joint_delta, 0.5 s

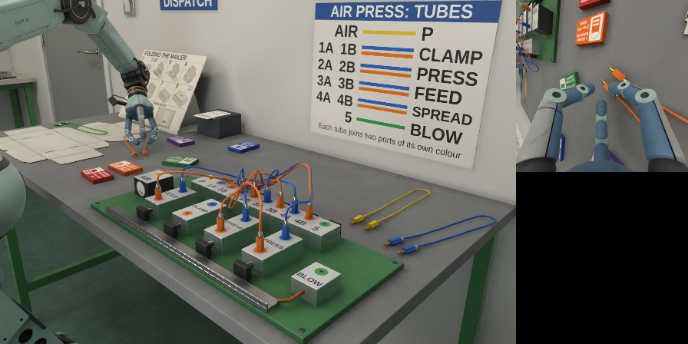R joints -12 63 65 -28 86 -26, 489 -6 37, -46 -56 -69, 44 54 -72, 24, tips 0 -21 147, 17 9 147, -18 9 147. Torso joints 292. Base. Camera -435 -1025 406, 79 51 -34, 54 -84 0

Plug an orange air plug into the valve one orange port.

R497501487502513496502t500500500i501501500m499501500 B500500500
